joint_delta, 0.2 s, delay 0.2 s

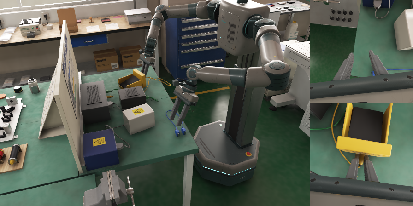R joints 77 56 -104 110 -123 55 50, 610 -306 50, 34 10 -94, 27 -96 0, 16. L joints 81 61 -89 108 -119 71 62, 666 391 171, 42 7 -91, 17 -99 -1, 49. Torso joints 809. Base. Camera 1081 1269 968, -27 -77 -58, -93 36 -4

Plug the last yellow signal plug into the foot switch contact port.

R498504501507494500505512 L500502500503499501501500 B500500500
